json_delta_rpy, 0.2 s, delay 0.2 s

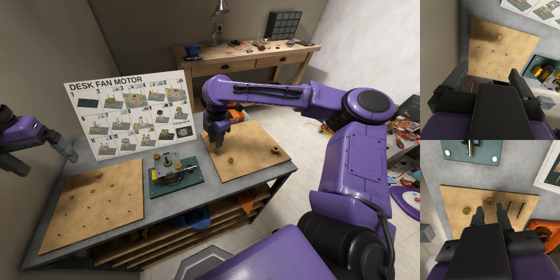R 462 -199 79, 0 0 -100, 97 23 0, 31. L 478 269 178, 0 0 -100, 0 -100 0, 94. Base. Head -23 46. Camera 124 -32 477, 64 -27 -72, -39 -92 0

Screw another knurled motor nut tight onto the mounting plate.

{"right": {"position": {"x": 0.2, "y": 0.0, "z": -23.8}}}
